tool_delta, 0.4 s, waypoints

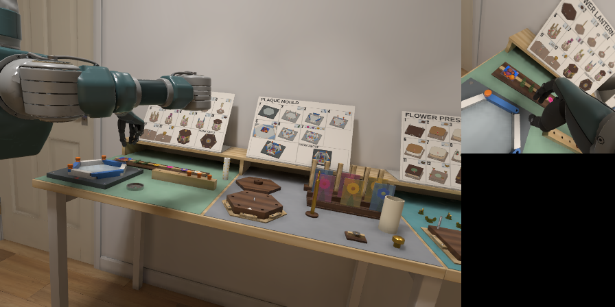R -375 211 1029, 1 100 4, 27 -4 96, 32, tips 15 23 124, 24 70 126, 6 70 125, -10 41 64, -22 40 58. Base. Camera 334, 2 20 98, 99 -10 0

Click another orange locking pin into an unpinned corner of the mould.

R356501499502499500500t500500500i500500500m500499500r500500501l501499502 B500500500
